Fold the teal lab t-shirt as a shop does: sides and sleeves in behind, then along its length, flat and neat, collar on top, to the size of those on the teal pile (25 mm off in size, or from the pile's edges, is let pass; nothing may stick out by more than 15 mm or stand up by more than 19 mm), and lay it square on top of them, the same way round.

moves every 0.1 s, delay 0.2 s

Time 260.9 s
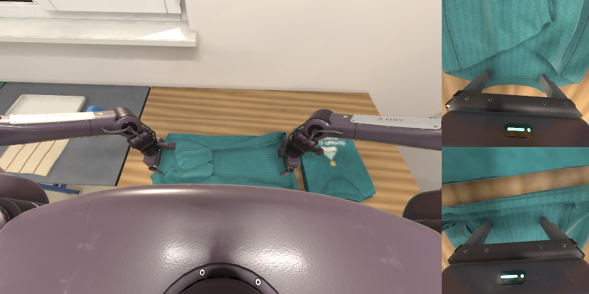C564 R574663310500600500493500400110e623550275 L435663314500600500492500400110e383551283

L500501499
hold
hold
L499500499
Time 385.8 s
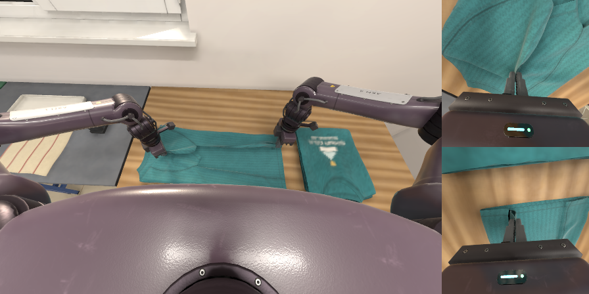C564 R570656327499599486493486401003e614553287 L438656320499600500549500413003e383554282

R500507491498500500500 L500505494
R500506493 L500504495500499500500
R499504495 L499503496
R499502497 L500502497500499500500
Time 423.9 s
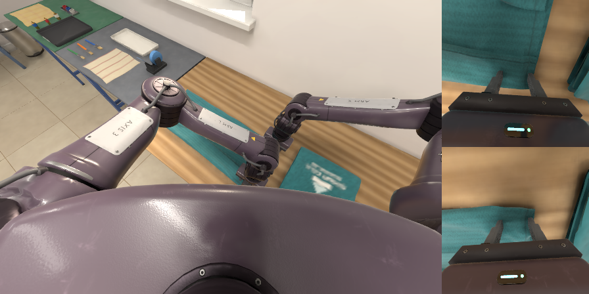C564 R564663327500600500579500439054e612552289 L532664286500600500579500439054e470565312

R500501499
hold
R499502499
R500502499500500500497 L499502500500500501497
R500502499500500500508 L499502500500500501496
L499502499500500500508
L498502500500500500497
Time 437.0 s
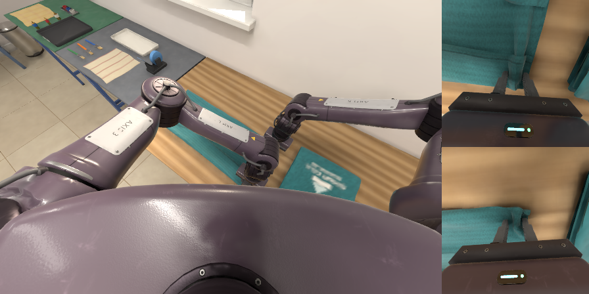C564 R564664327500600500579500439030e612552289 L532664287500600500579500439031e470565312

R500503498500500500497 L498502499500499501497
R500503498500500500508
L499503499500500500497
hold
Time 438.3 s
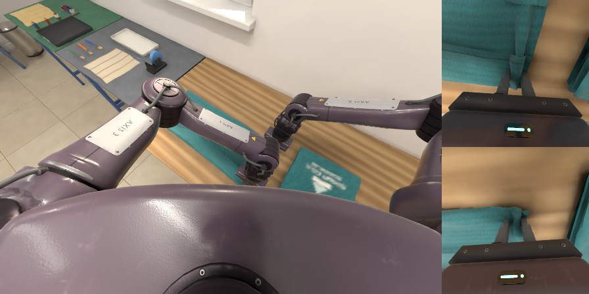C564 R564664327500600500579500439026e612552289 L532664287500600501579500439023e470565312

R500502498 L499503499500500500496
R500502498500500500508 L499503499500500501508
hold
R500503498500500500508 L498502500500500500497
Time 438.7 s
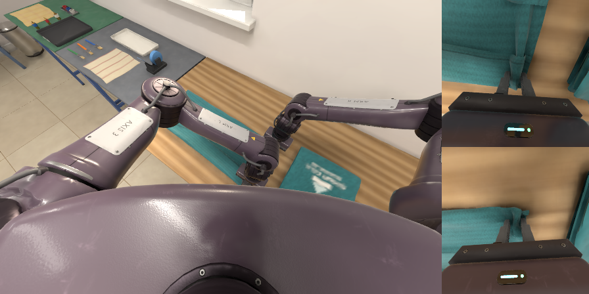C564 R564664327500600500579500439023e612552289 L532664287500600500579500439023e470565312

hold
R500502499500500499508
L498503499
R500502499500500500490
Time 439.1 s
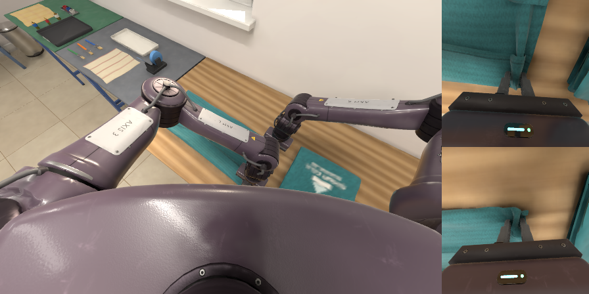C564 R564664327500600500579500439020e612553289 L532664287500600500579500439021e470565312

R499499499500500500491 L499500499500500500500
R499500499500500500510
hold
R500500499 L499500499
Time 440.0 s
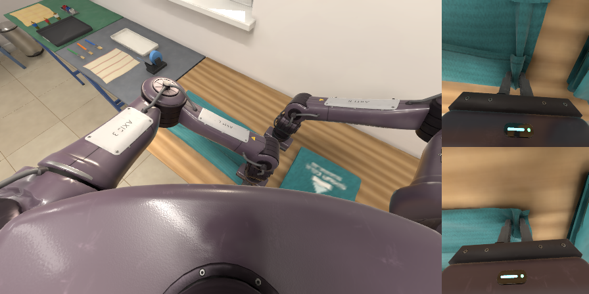C564 R564663327500600500579500439018e612552289 L532663286500600500579500439017e470565312

L499502499
R500501499500500500509
hold
hold
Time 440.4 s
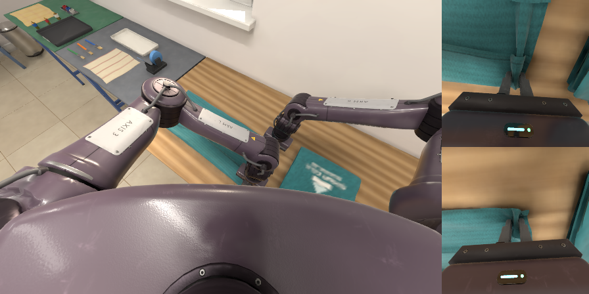C564 R564664327500600500579500439016e612552289 L532664286500600500579500439017e470565312

hold
R499502499 L499502500
R499501499500500500497 L499502500500500500497
R500501499 L499502499500500500508
hold
R500501499500500500508 L499502499500500500497
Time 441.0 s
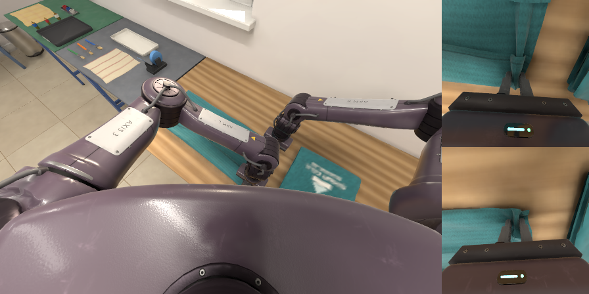C564 R564664327500600500579500439017e612553289 L532664287500600500579500439017e470565312

R499501499500500500497
hold
L499502499500500500508
R500501499500500500496
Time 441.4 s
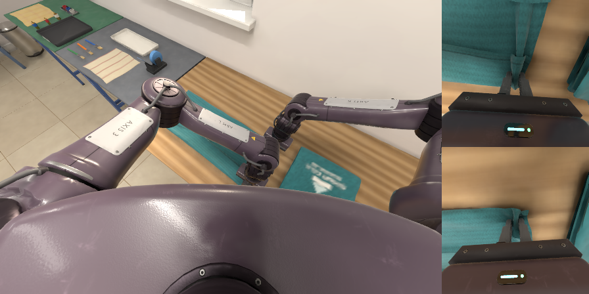C564 R564664327500600500579500439015e612553289 L532664287500600500579500439016e470565312

L499502499500500500497
R500502499500500500497
hold
R500501499
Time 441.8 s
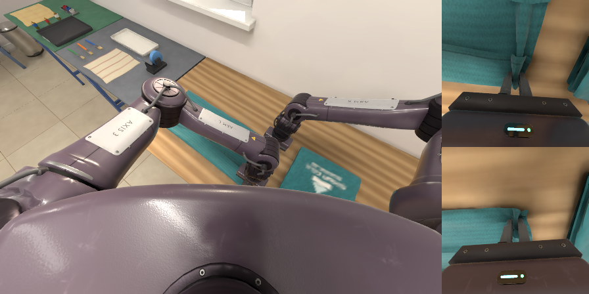C564 R564664327500600500579500439007e612553289 L532664287500600500579500439014e470565312

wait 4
R499498499500500499497 L498499500500500500497
R498495500 L497496500
R497491502 L496491501
R495486502 L496487502500500500497
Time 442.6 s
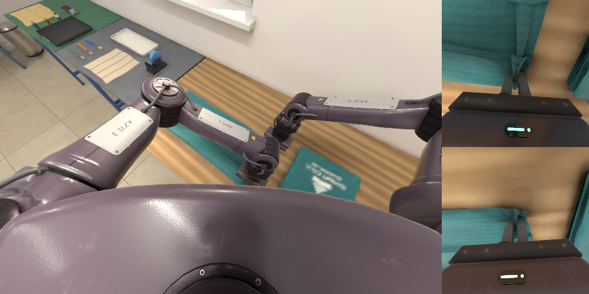C564 R564663327500600500579499439007e612552289 L532663287500600500579500439011e469565312

R494482502 L495483502
R493480504 L493481503
R493480505 L492480505
R492480506501500500506 L492480505
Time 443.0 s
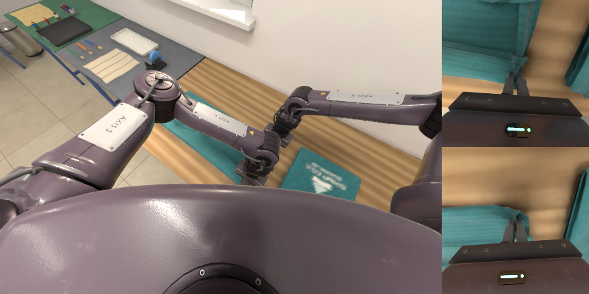C564 R562657328501600500579499439005e612550289 L530657288500600500579500439007e467562313

R490479506 L492479506e490484505
R490479506 L490479507e490479505
R489479507 L490480507e492475504
R489480507 L489481507e491478503
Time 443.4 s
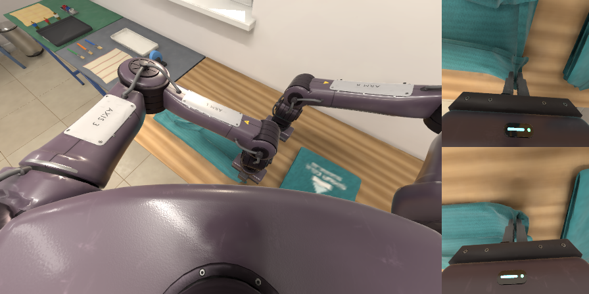C564 R558648331500600501579500439005e611547290 L527648291500600500579500439007e463556315

R489481508 L489481508e488477503
R488482509 L489481508e488474502
R488483508 L488483508e487480501
R487482508e487486509 L487483508e484486501
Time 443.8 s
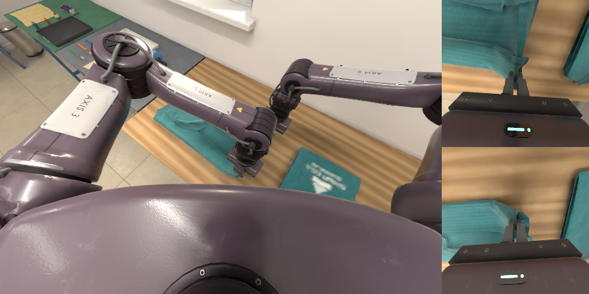C564 R554640335500600501579500439005e608543293 L522640295500600500579500439007e458546317

R487483509e484482510 L487484509e487483499
R486484510e484485509 L486485509e487477498
R486485509e484487509 L486485509e486481497
R485485510e482486509 L486485510
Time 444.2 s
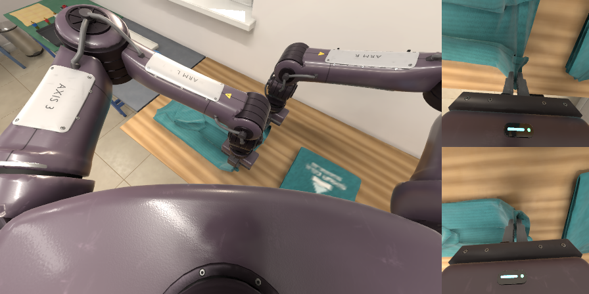C564 R549632340501600500579500439005e603537296 L517632299500600500579500439007e452537317

R485486510e481488509 L485486510
R485487510500500500500 L484487511
R484487511 L484488511
R485488510 L485489510
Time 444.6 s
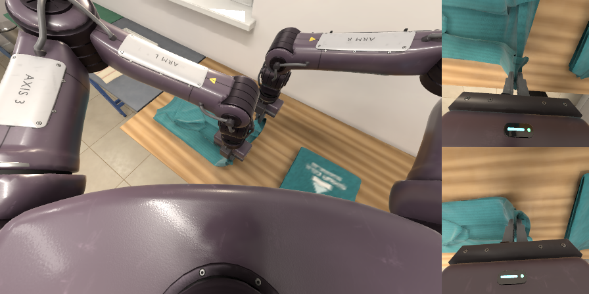C564 R543626345501600500579500439005e596531299 L511626304500600500579500439007e445530316

R486490509 L486490509
R488492507e485493505 L488492507
R492494505e486491504 L491494505e493492496
R494495503e489493503 L494496503e497490496
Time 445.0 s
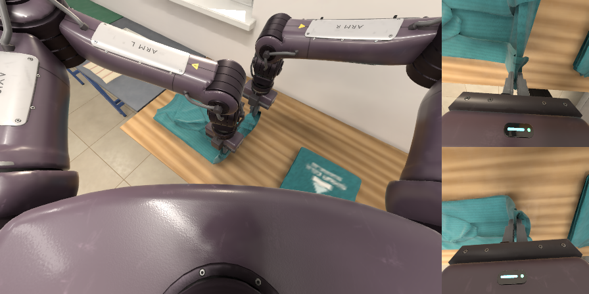C564 R537622349500600500579500439005e590529302 L505622309500600500579500439007e437527315

Re493497502
hold
hold
hold
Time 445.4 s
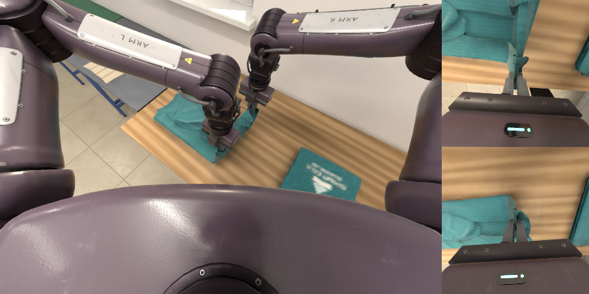C564 R535620351501600500579500439005e586526303 L503620310500600500579500439007e435524313

hold
L499499499
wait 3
B501502500
B506508500
B513518500
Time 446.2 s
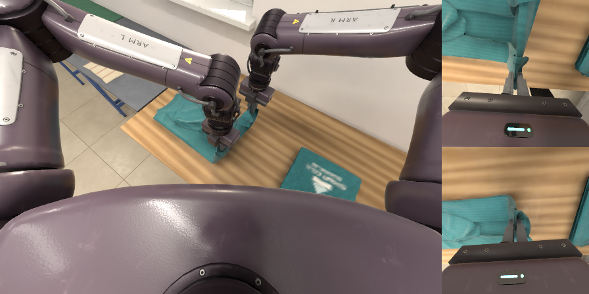C564 R535620351501600500579500439005e586526303 L503620310500600500579500439007e435524313

B520528500
B526536500
B531542500
B535547500
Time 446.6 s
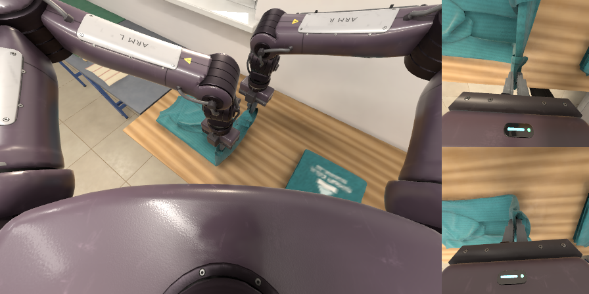C564 R534620352500600501579500439005e584526305 L502620311500600501579501439007e432524315

B537550500
B537551500
B536550500
B534547500
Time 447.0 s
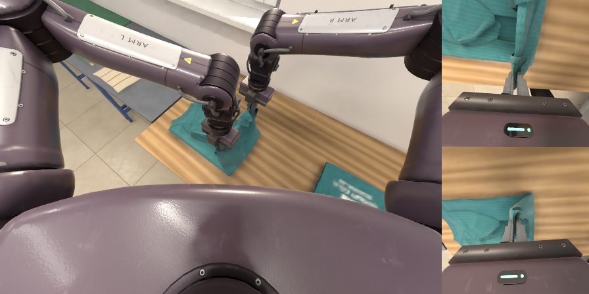C564 R535620351501600500579500439005e586526303 L503620310500600500579500439007e434524313

B530541501
B525535501
B520527500
B513517499
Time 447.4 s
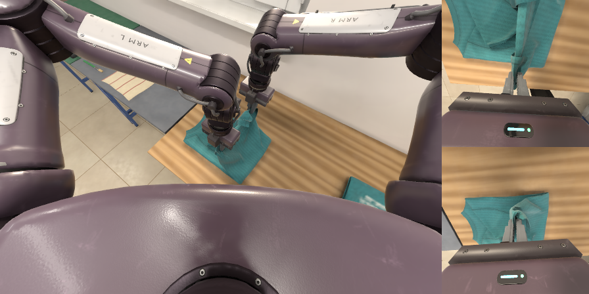C564 R535620350501600500579499439005e587526302 L503620310500600500579500439007e436524313

B506507500
R503499498
hold
hold
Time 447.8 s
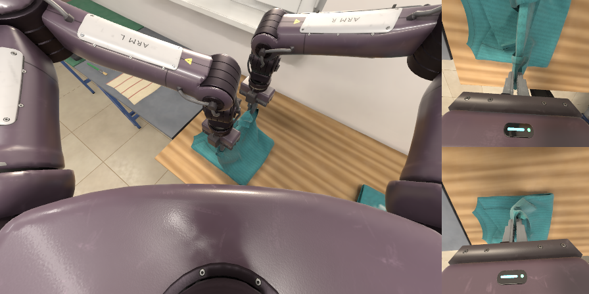C564 R536620350501600500579499439005e588526302 L504620309501600500579500439007e436524312

hold
hold
hold
hold
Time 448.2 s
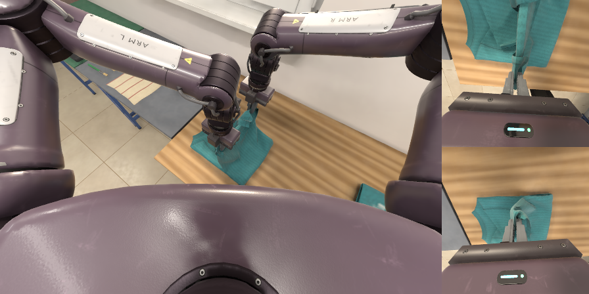C564 R535620351500600501579500439005e586526304 L503620310500600500579500439007e434524314

hold
hold
hold
hold
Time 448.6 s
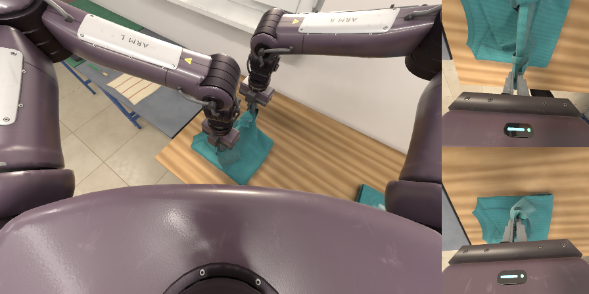C564 R535620351501600500579500439005e586526303 L503620310500600500579500439007e435524313

R498502500 L498502500
R497504501 L497504501
R495507503501500501500 L495507503501500501500
R494509504502500502500 L494510504501500502500
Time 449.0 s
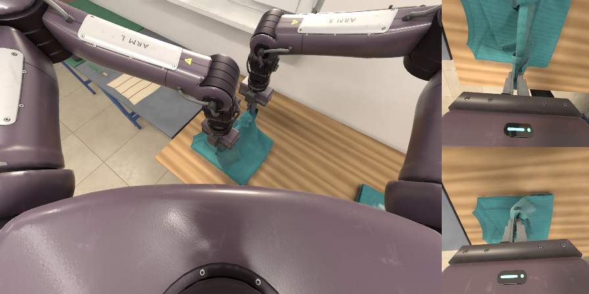C564 R534621351501600500579500439005e586526303 L503621310500600500579500439007e434524313

R493512505502500502500 L493513505501500502500
R493514505502500502500 L492514506502500502500
R492515506502500503500 L491515505502500502500
R492515506502500503500 L492515505502500502500
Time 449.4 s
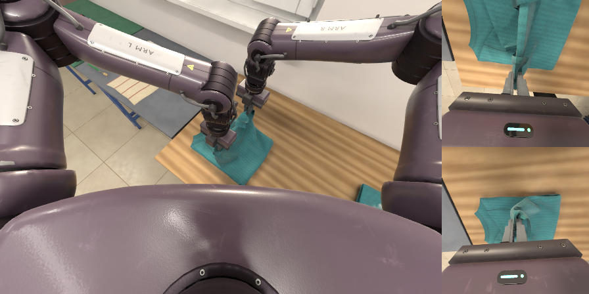C564 R532626354498600502579503439005e584529305 L500626313497600502579503439007e435526314

R492515505502500502500 L492515506502500502500
R492515505502500502500 L492515506502500502500
R492515505502500502500 L492516505502500503500
R493516505502500503500 L492516505502501503500e506505502
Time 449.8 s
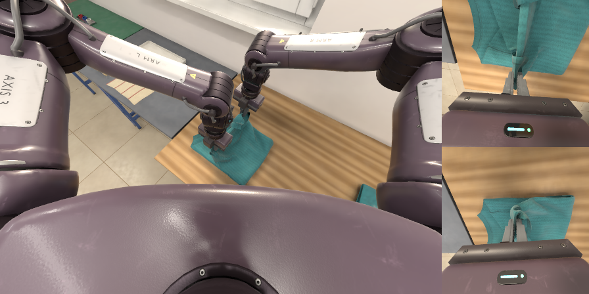C564 R529632356495600505579507439005e583534306 L497632316495600504579507439007e435530315

R494516505502500503500 L493516505502501502500
R494516505502500502500 L493516504502500502500
R493515505502500502500 L493516504502500502500
R493516504502500502500 L493516505502500502500
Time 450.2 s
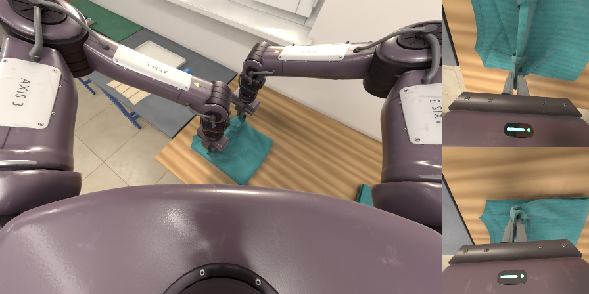C564 R525640360491599507578512439005e581539307 L493641319491599507578512439007e437532316

R493516504502500503500 L493516505502500502500
R494516504502500503500 L493516504502500502500
R494516504502500502500 L494516504502500502500
R494515504502500502500 L494515504502500502500
